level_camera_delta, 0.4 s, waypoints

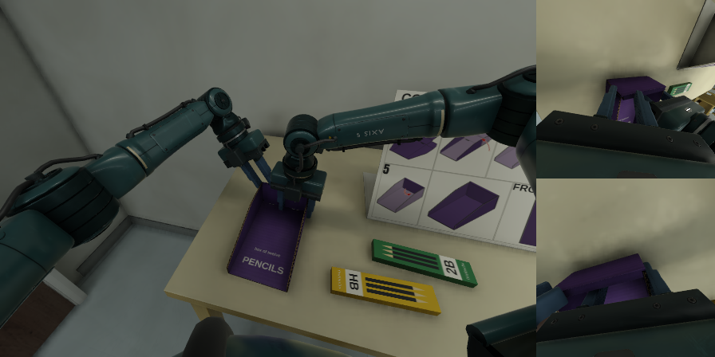R 67 405 369, 3 100 7, 93 0 -37, 59. L -9 358 417, 51 84 -20, 78 -55 -32, 31. Base. Camera 1287, 0 64 77, 100 0 0

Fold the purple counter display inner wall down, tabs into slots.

R500514504502492500499 L499511498500500503499 B500500500
